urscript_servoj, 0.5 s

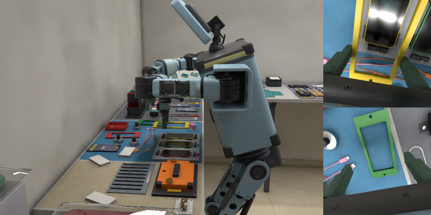R joints 108 65 -96 108 -92 84 -128, 449 -354 961, 0 0 -100, -15 -99 0, 96. L joints 107 -5 -100 99 -93 80 104, 327 -107 935, 0 -1 -100, 0 100 -1, 88. Torso joints 468. Base. Camera 125 1539 1486, 13 -95 -27, -99 -13 -2
servoj([1.8807, 1.1420, -1.6714, 1.8908, -1.6043, 1.4657, -2.2396]) # right
rq_move(33) # right
servoj([1.8747, -0.0811, -1.7449, 1.7260, -1.6211, 1.3956, 1.8178]) # left
rq_move(51) # left
set_torso([0.468])
set_base([0.000, 0.000, 0.0000])

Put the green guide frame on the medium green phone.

servoj([1.8771, 1.1322, -1.6727, 1.8727, -1.6022, 1.4641, -2.2478]) # right
servoj([1.8717, -0.0795, -1.7453, 1.7128, -1.6177, 1.3945, 1.8016]) # left
rq_move(70) # left
set_base([-0.040, 0.004, 0.0000])
